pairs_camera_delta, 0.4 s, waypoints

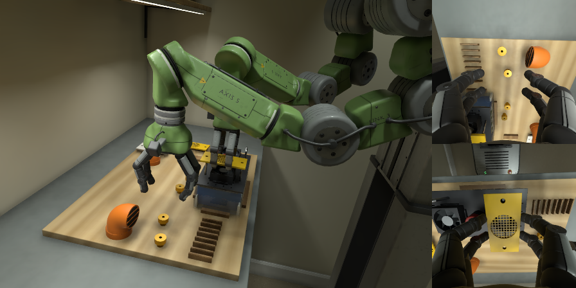R 21 38 748, -9 92 39, -20 36 -91, 53, tips 18 -35 146, 18 34 146, -18 34 146, -18 -35 146. L -106 92 623, -10 92 39, -98 -17 14, 69, tips 18 43 146, 18 -42 146, -18 -42 146, -18 42 146. Base. Camera 473, 10 -92 -39

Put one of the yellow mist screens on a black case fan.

R: position x=-1 y=+5 z=+2 rotation rx=-0.1 ry=-0.1 rz=+0.0 grip=-15 thumb thumb_x=+0 thumb_y=+11 thumb_z=-2 index index_x=+0 index_y=-16 index_z=-3 middle middle_x=+0 middle_y=-15 middle_z=-3 ring ring_x=+0 ring_y=+17 ring_z=-4 | L: position x=+0 y=+0 z=+0 grip=+1 thumb thumb_x=+0 thumb_y=+0 thumb_z=+0 index index_x=+0 index_y=+0 index_z=+0 middle middle_x=+0 middle_y=+0 middle_z=+0 ring ring_x=+0 ring_y=+0 ring_z=+0 | base forward=+0 left=+0 turn_left=+0.0
